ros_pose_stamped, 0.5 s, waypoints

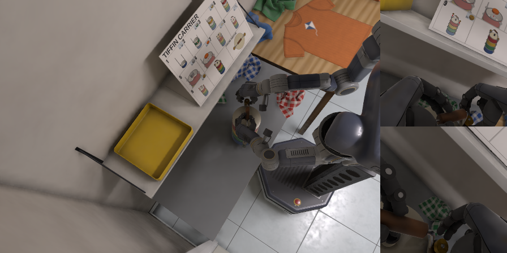R 435 55 257, 0 0 -100, 98 20 0, 28, tips 15 25 124, 23 68 125, 6 68 125, -10 40 65, -22 40 59. L 384 140 302, 30 -83 -47, -94 -34 0, 10, tips 15 -34 124, 24 -60 126, 6 -60 125, -10 -43 56, -22 -42 51. Base. Camera 207 579 1484, 29 -21 -93, -82 -55 -13
right_pose: {position: {x: 0.4348, y: 0.0549, z: 0.2567}, orientation: {x: -0.633, y: -0.774, z: 0.000, w: 0.002}}
right_gripper: {position: 0.0283}
right_thumb: {thumb_x: 0.0151, thumb_y: 0.0251, thumb_z: 0.1241}
right_index: {index_x: 0.0233, index_y: 0.0684, index_z: 0.1250}
right_middle: {middle_x: 0.0060, middle_y: 0.0683, middle_z: 0.1253}
right_ring: {ring_x: -0.0098, ring_y: 0.0400, ring_z: 0.0654}
right_little: {little_x: -0.0219, little_y: 0.0396, little_z: 0.0588}
left_pose: {position: {x: 0.3839, y: 0.1396, z: 0.3023}, orientation: {x: 0.702, y: -0.490, z: 0.423, w: 0.296}}
left_gripper: {position: 0.0103}
left_thumb: {thumb_x: 0.0152, thumb_y: -0.0343, thumb_z: 0.1240}
left_index: {index_x: 0.0239, index_y: -0.0597, index_z: 0.1256}
left_middle: {middle_x: 0.0061, middle_y: -0.0595, middle_z: 0.1248}
left_ring: {ring_x: -0.0098, ring_y: -0.0432, ring_z: 0.0556}
left_little: {little_x: -0.0217, little_y: -0.0417, little_z: 0.0511}
base: {forward: 0.0000, left: 0.0000, turn_left: 0.000}

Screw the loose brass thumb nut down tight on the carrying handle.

right_pose: {position: {x: 0.4350, y: 0.0539, z: 0.2562}, orientation: {x: -0.373, y: -0.928, z: 0.000, w: 0.000}}
right_gripper: {position: 0.0287}
right_thumb: {thumb_x: 0.0145, thumb_y: 0.0252, thumb_z: 0.1241}
right_index: {index_x: 0.0233, index_y: 0.0685, index_z: 0.1250}
right_middle: {middle_x: 0.0062, middle_y: 0.0689, middle_z: 0.1251}
right_ring: {ring_x: -0.0098, ring_y: 0.0402, ring_z: 0.0657}
right_little: {little_x: -0.0208, little_y: 0.0386, little_z: 0.0599}
left_pose: {position: {x: 0.3838, y: 0.1396, z: 0.3025}, orientation: {x: 0.703, y: -0.491, z: 0.423, w: 0.295}}
left_gripper: {position: 0.0000}
left_thumb: {thumb_x: 0.0182, thumb_y: -0.0523, thumb_z: 0.1170}
left_index: {index_x: 0.0224, index_y: -0.0528, index_z: 0.1235}
left_middle: {middle_x: 0.0053, middle_y: -0.0465, middle_z: 0.1178}
left_ring: {ring_x: -0.0099, ring_y: -0.0434, ring_z: 0.0552}
left_little: {little_x: -0.0211, little_y: -0.0408, little_z: 0.0519}
